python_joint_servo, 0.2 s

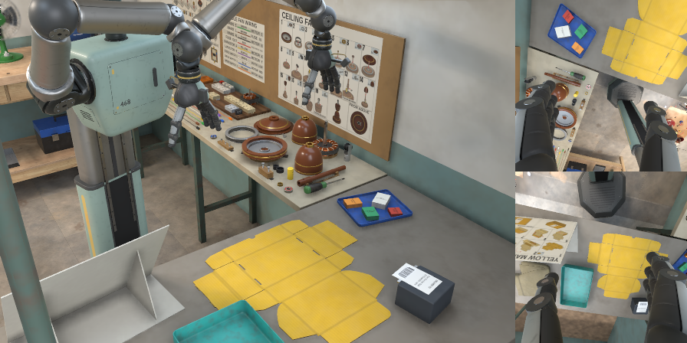R joints 138 19 -105 115 -71 41 97, 409 -45 1259, 0 0 -100, 0 100 0, 126, tips 0 -75 145, 23 74 147, 0 74 147, -23 74 147. L joints -26 138 27 95 -77 41 -148, 511 407 1263, 0 0 -100, 0 -100 0, 126, tips 0 76 145, 23 -74 147, 0 -74 147, -23 -74 147. Torso joints 842. Base. Camera 1357 -894 1834, -57 67 -48, 76 65 0
right.servo_j([2.403, 0.333, -1.837, 2.014, -1.235, 0.714, 1.698])
right.gripper.move(0.126)
right.move_thumb(0.000, -0.075, 0.145)
right.move_index(0.023, 0.074, 0.147)
right.move_middle(0.000, 0.074, 0.147)
right.move_ring(-0.023, 0.074, 0.147)
left.servo_j([-0.458, 2.408, 0.472, 1.653, -1.336, 0.713, -2.578])
left.gripper.move(0.126)
left.move_thumb(0.000, 0.076, 0.145)
left.move_index(0.023, -0.074, 0.147)
left.move_middle(0.000, -0.074, 0.147)
left.move_ring(-0.023, -0.074, 0.147)
torso.move(0.842)
base.move(0.000, 0.000, 0.000)

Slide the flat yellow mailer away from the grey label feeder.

right.servo_j([2.405, 0.340, -1.838, 2.019, -1.236, 0.714, 1.696])
left.servo_j([-0.456, 2.410, 0.476, 1.657, -1.337, 0.714, -2.572])
base.move(0.003, 0.048, 0.011)
